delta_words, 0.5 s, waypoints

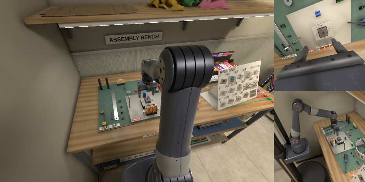R 63 532 512, 0 100 5, 97 -1 25, 83. Base. Camera 688, 0 70 72, 100 0 0

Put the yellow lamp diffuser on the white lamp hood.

R left 117 down 16 away 147 tipaway 9 tipleft 3 B500500500
